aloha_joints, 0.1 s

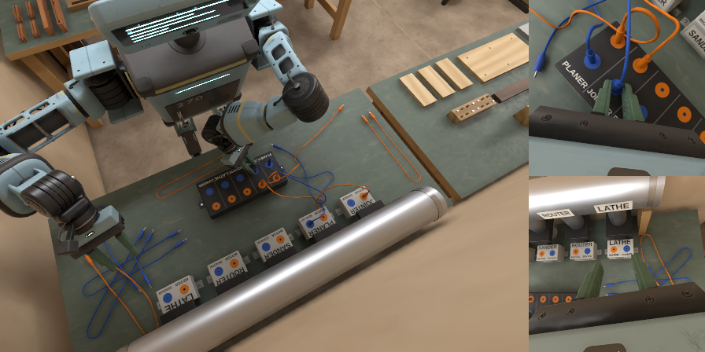R joints 125 74 -79 118 -100 75 -144, 529 -355 291, 61 10 -78, 16 -99 0, 46. L joints 129 -3 -120 125 74 -94 166, 359 58 67, 49 37 -79, 60 -80 0, 18. Torso joints 421. Base. Camera 725 -94 935, -34 19 -92, 45 89 2
[2.255, -0.060, -2.087, 2.177, 1.295, -1.635, 2.896, 0.17, 2.173, 1.298, -1.374, 2.057, -1.748, 1.310, -2.519, 0.42, 0.421, 0.000, 0.000, 0.000]

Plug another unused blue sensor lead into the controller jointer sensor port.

[2.252, -0.061, -2.090, 2.174, 1.293, -1.634, 2.894, 0.24, 2.172, 1.298, -1.375, 2.056, -1.748, 1.309, -2.519, 0.42, 0.422, 0.000, 0.000, 0.000]
